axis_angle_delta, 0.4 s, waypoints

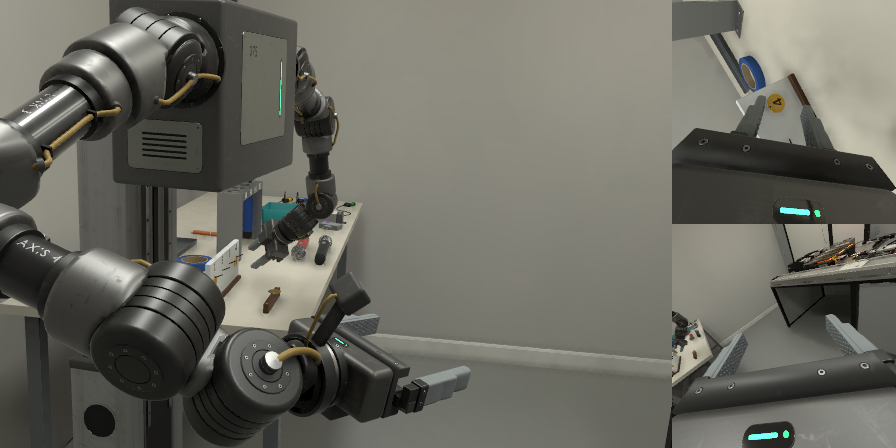R 444 -436 1144, 53 84 -11, 83 -54 -14, 110. L -134 717 886, -72 28 -63, 37 -62 -69, 50. Camera 506 -1072 1409, -22 95 -22, 97 23 5

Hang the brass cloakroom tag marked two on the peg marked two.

right position: 0.0 0.0 0.0
left position: 4.9 -4.1 1.7; rotation: 0.16 -0.98 0.08 26.1
